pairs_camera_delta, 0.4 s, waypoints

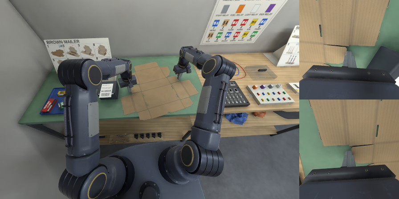R 232 -171 875, 1 55 83, -95 27 -17, 0. L -144 -66 806, -1 56 83, -95 26 -18, 0. Base. Head -9 56. Camera 652, 0 -56 -83

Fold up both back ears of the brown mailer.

R: position x=-24 y=-17 z=-39 rotation rx=-0.1 ry=-0.4 rz=+0.2 grip=+1 | L: position x=+23 y=-29 z=-33 rotation rx=+0.3 ry=+0.4 rz=-0.1 | base forward=+0 left=-1 turn_left=+0.0 | head pan=-0.1 tilt=+0.0
